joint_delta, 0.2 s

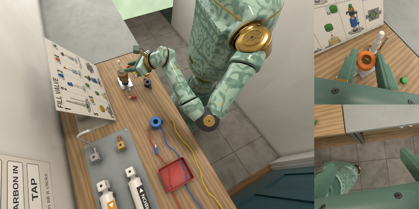R joints -25 74 72 142 -125 127 -22, 304 -377 294, 42 10 -90, 30 -95 4, 110. L joints 58 41 -58 127 54 -79 -114, 517 81 190, 71 -44 -56, -53 -85 0, 31. Torso joints 343. Base. Camera 497 584 725, -11 -46 -88, -97 22 1

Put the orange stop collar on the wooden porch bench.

R500501501501500501501500 L419548491531403540522469 B500500500
